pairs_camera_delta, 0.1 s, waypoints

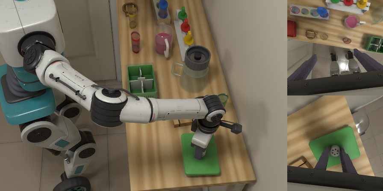R 195 190 1199, 0 60 80, -48 71 -52, 34. L -74 -429 1349, 0 60 80, 40 74 -54, 128. Base. Camera 1118, 0 -60 -80

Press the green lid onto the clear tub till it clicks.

R: position x=-10 y=-60 z=-56 rotation rx=+0.0 ry=-0.1 rz=+0.0 grip=-34 | L: position x=-1 y=+0 z=+1 | base forward=+0 left=+0 turn_left=+0.0
